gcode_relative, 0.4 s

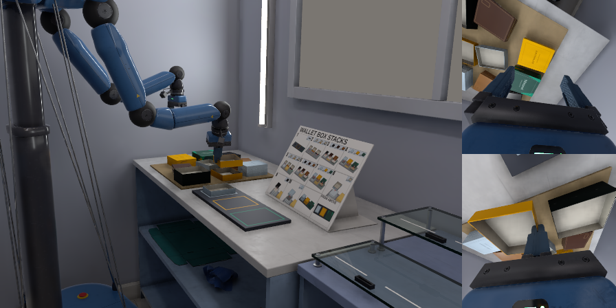R 548 -241 107, 13 28 -95, -92 40 -1, 1. L 584 108 226, 0 0 -100, 0 100 0, 94. Base. Camera -555 -1624 513, 63 74 -21, 76 -65 1

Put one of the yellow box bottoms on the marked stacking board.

T1 G91 G1 X-28.7 Y-38.2 Z-2.5 A-0.3 B0.1 C-16.1 S0.0
